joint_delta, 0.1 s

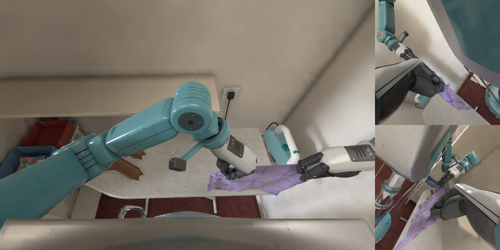R joints 32 104 -63 129 145 -44 -97, 222 -291 1285, 2 25 -97, 10 96 25, 0, tips 15 41 125, 22 49 125, 4 48 126. L joints 45 3 -63 116 62 -88 -15, 226 -104 1284, 0 0 -100, 29 96 0, 0, tips 15 -41 124, 21 -49 125, 6 -48 126. Torso joints 644. Base. Head 0 54. Camera 84 0 1691, 58 0 -81, 0 -100 0

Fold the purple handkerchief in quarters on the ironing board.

R519502491503497494508500t504534483i496479488m501488493 L514503494503510507510500t504470485i496522488m500511493 T478
